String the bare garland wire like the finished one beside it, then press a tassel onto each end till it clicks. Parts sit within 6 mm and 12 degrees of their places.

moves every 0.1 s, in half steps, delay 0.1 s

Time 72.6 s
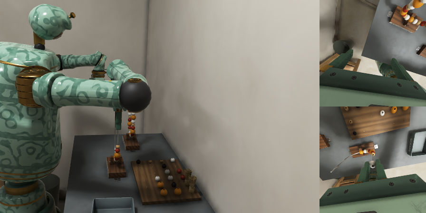C515 R467596517499600500523500403019e487547448 L427597624501600499534499406110e363553657

hold
hold
hold
R498510499
R498518499
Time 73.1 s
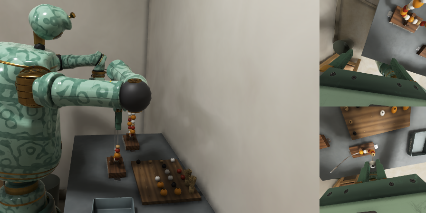C515 R466597517499600500523500403019e487547448 L427597624501600499534499406110e363553657

R501516498
R501510498500502500513
hold
hold
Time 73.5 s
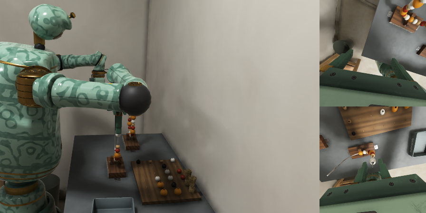C515 R466600517499600500522500402032e487549447 L427597624501600499534499406110e363553657

hold
R500498500500500500506
R500484500
R500468500
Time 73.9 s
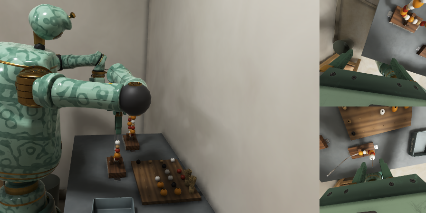C515 R467599517499600500522500402038e487548447 L427597624501600499534499406110e363553657

R508458495
R520460486e495484479
R544486474
R565514463
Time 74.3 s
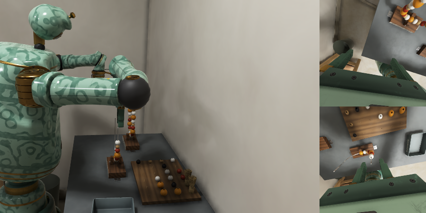C515 R471592514499600500522500402038e486545443 L427597624501600499534499406110e363553657

R578538457
R579554455501500498500
R576564456
R576568458
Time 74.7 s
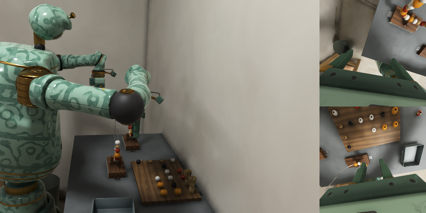C515 R488603505499600500522501403038e482554433 L427597624501600499534499406110e363553657

R572572461
R567578463
R562584466
R557586468
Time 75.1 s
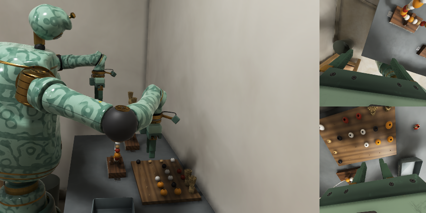C515 R502619497499600500522501402038e478564429 L427597624501600499534499406110e363553657

R543584476
R532574484
R518556492
R507538498
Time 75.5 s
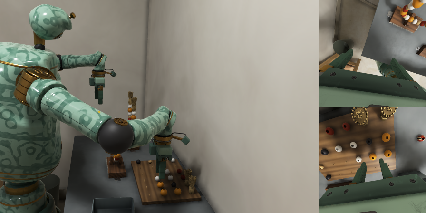C515 R510635493499600500522500402038e476572429 L427597624501600499534499406110e363553657

R500518500
hold
hold
hold
